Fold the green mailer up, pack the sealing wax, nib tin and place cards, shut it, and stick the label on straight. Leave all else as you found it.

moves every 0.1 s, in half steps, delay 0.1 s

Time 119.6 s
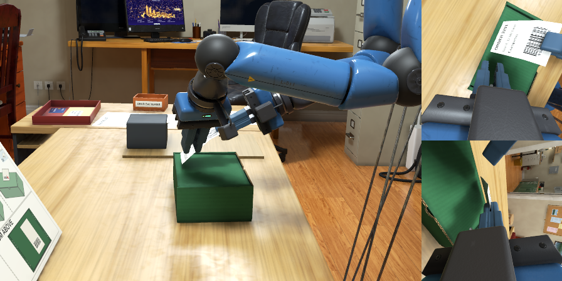C515 R504567524411545490455411495000e607530590 L491571504480582553593500536013e583529471

hold
R497500500
hold
hold
hold
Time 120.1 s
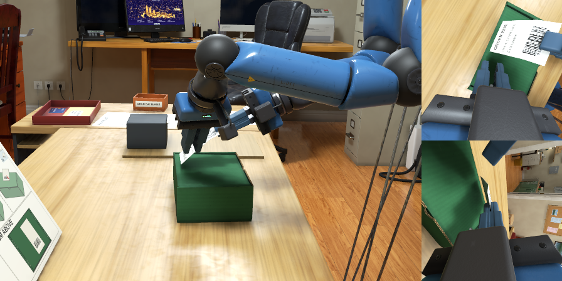C515 R504568524411545490455411495000e607530590 L491571504480582553593500536013e583529471

R504508499500502500500
R507518499500504500500 L500500503
R507520499 L500504521
R507522502 L499506538
R510526502 L498508547
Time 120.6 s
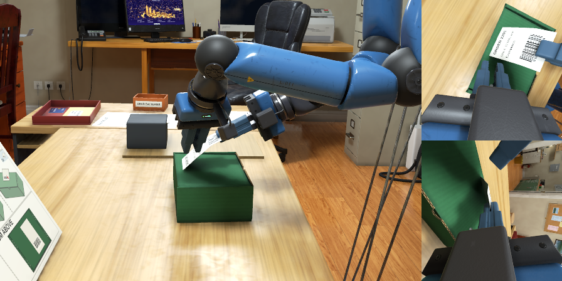C515 R505571523411545492455411496000e607531590 L491572507480582554593500535013e583529471

R515528503 L498510547500502500500
R517528501 L498510547
R514528501 L497510545
R510528502 L498516541
R507524499 L499526535
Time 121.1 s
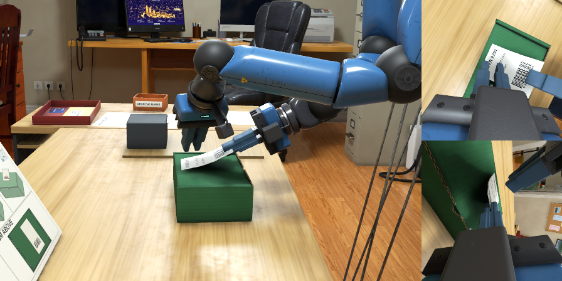C515 R509579524411545492455411496000e607530590 L490575520480582554594500535013e581529474

R504512499 L499536527
L499540517
R500500500 L499532508
L500520503
L500508500
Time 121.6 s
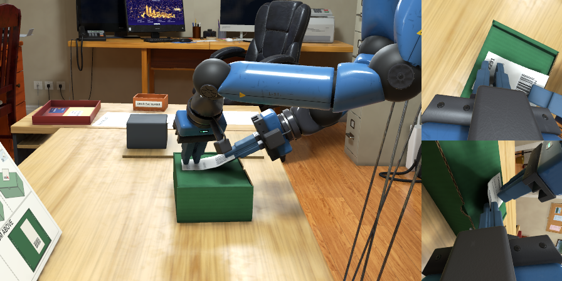C515 R509582524411545492455411496000e606530590 L490584525480582554594500535013e580528476

hold
hold
R500500500500500500513
hold
hold
hold
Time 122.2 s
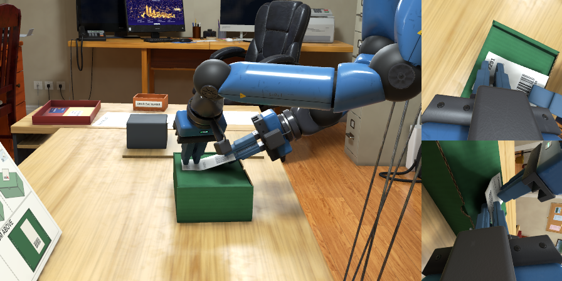C515 R509582524411545492455411496013e606531590 L490584525480582554594500535013e580528476

hold
hold
R504500502
R513498502
R524496503
R532496504
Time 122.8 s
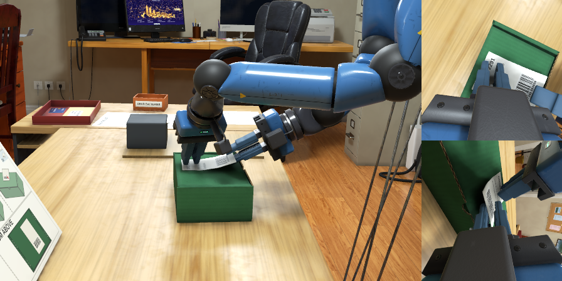C515 R511581524411545492455411496013e607530591 L490584525480582554594500535013e580528476

R537494503
R537486503
R523480514 L504500499
R496478530 L508488501
R482478540 L524484503
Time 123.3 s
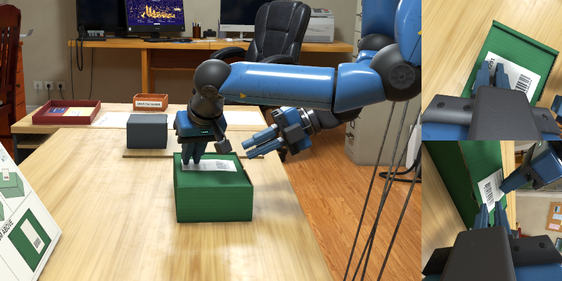C515 R520578526411545492455411496013e608529598 L491584525480582554594500535013e580528476

R480476544 L548496503
R480474544 L551510504
R480474544 L530516504
R478474542 L508514501
R476478542 L500508500
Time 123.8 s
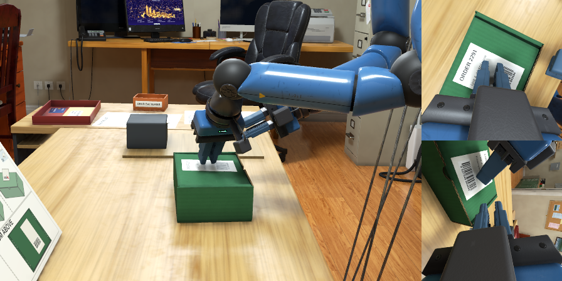C515 R514571538411545492455411496013e617527601 L500584526480582553594500535013e588530474

R476478542 L503500500
R477478544 L508488501
R483480533 L525484502
R493488514 L549494505
R500496503 L549508505
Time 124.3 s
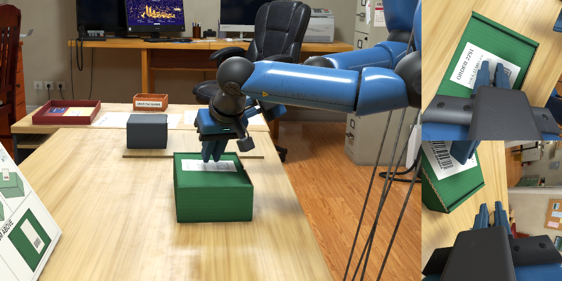C515 R508566549411545492455411496013e626525597 L502582526480582554594500535013e591531474

L528520502
L507520499
L500510500
hold
hold
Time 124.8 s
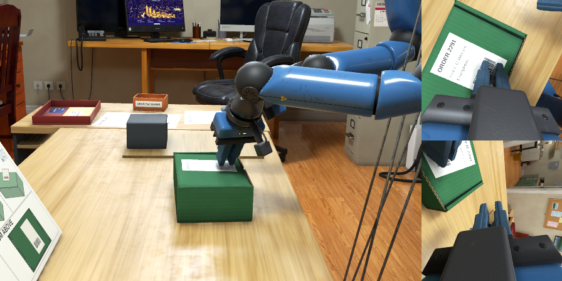C515 R508565549411545492455411496013e626525597 L509585527479582554594501535013e597531472

hold
R500500500500500500540 L504470486499500498540
R500500500500500500540 L507436468499500498540
R500500500500500500540 L511438440500500500540
R500500500500500500538 L522462415502502499540
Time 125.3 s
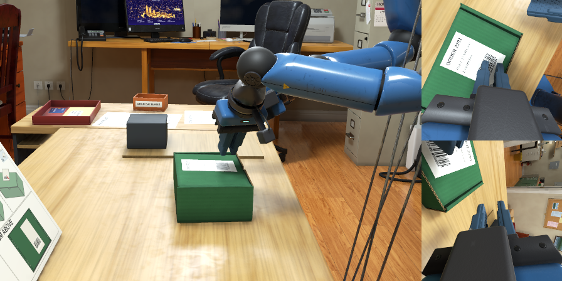C515 R508565549411545492455411496029e626525597 L510576522480582553594501535013e599532472

L525476404502502499540
L524480402500500500540
L524482402500500500533
L524482400
L524482400
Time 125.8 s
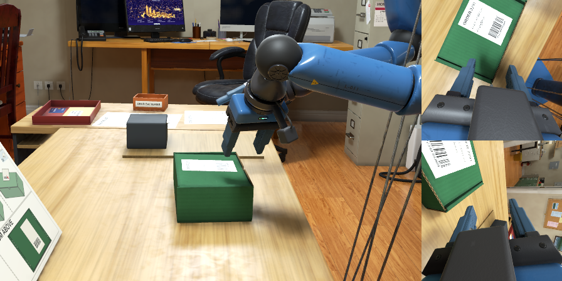C515 R508565549411545492455411496060e626525597 L517570495480581554594500534060e607532471

L522482409
L515490444
L504496480
L500500497
hold
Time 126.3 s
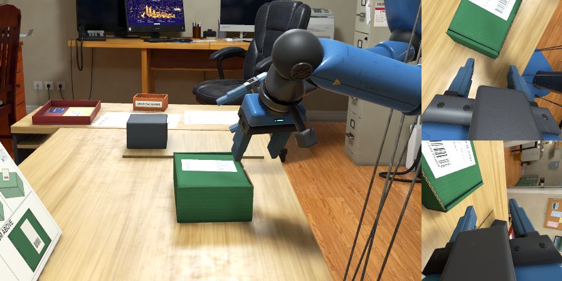C515 R508565549411545492455411496060e626525597 L521567480480582554594500534060e608532472

hold
hold
hold
hold
hold
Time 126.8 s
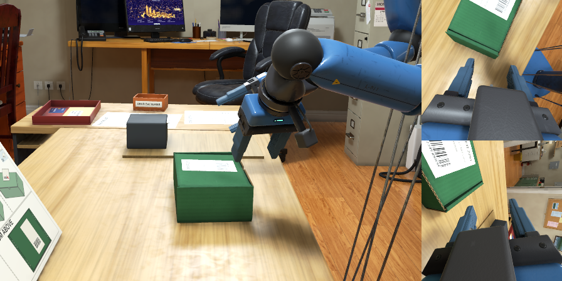C515 R508565549411545492455411496060e626525597 L521567480480582554594500534060e608532472

hold
hold
hold
hold
hold
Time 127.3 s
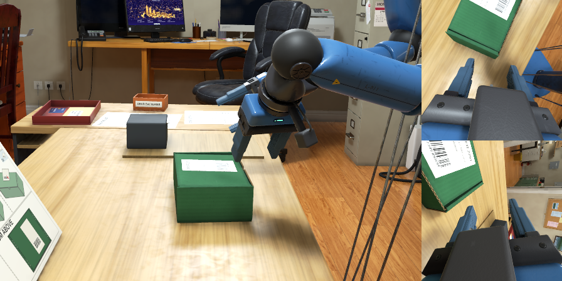C515 R508565549411545492455411496060e626525597 L521567480480582554594500534060e608532472

done
